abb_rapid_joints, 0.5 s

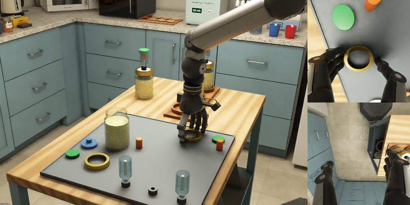R joints -36 135 38 111 -69 29 55, 492 -321 333, 0 0 -100, 0 100 0, 126, tips 0 -75 145, 23 74 147, 0 74 147, -23 74 147. L joints 86 51 -119 76 -59 5 11, 550 424 30, 0 0 -100, 27 96 0, 79, tips 0 50 145, 23 -48 147, 0 -47 147, -23 -46 147. Torso joints 840. Base. Camera 313 1489 615, 30 -87 -40, -94 -33 1
T_ROB_R: MoveAbsJ [-36.3,134.6,37.9,111.4,-68.9,28.9,54.7], vmax, fine, tool0;
T_ROB_R: g_MoveTo 126.1;
T_ROB_R: Set_thumb [0.0,-75.3,145.1];
T_ROB_R: Set_index [23.0,73.6,146.7];
T_ROB_R: Set_middle [0.0,73.6,146.7];
T_ROB_R: Set_ring [-23.0,73.6,146.7];
T_ROB_L: MoveAbsJ [86.4,50.7,-118.9,75.8,-58.6,5.2,11.3], vmax, fine, tool0;
T_ROB_L: g_MoveTo 78.8;
T_ROB_L: Set_thumb [0.0,49.9,145.2];
T_ROB_L: Set_index [23.0,-47.9,146.9];
T_ROB_L: Set_middle [0.0,-46.5,146.5];
T_ROB_L: Set_ring [-23.0,-46.3,146.6];
Set_torso [840.3];
Set_base [0.0,0.0,0.0];

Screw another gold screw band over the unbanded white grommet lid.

T_ROB_L: MoveAbsJ [86.3,50.8,-118.9,75.9,-58.4,5.1,11.3], vmax, fine, tool0;
T_ROB_L: g_MoveTo 66.7;
T_ROB_L: Set_thumb [0.0,46.9,145.2];
T_ROB_L: Set_index [23.0,-39.4,146.9];
T_ROB_L: Set_middle [0.0,-38.6,146.5];
T_ROB_L: Set_ring [-23.0,-36.9,146.5];
